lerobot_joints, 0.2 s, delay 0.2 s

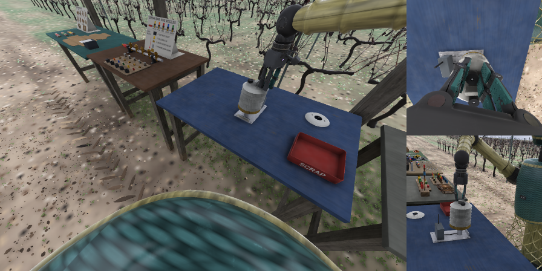R joints 128 19 55 87 -52 -75 -2, 791 -6 226, 0 0 -100, -81 59 0, 25. Torso joints 513. Base. Camera 121 30 557, 60 26 -76, 40 -92 0
{"j1.pos": 128.3, "j2.pos": 18.5, "j3.pos": 55.3, "j4.pos": 86.8, "j5.pos": -51.5, "j6.pos": -75.2, "j7.pos": -2.0, "grip.pos": 22, "t1.pos": 512.7, "forward.pos": 0.0, "left.pos": 0.0, "turn_left.pos": 0.0}

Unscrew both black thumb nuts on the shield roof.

{"j1.pos": 126.8, "j2.pos": 19.4, "j3.pos": 57.4, "j4.pos": 86.4, "j5.pos": -53.4, "j6.pos": -76.7, "j7.pos": -13.2, "grip.pos": 0, "t1.pos": 512.6, "forward.pos": 0.0, "left.pos": 0.0, "turn_left.pos": 0.0}
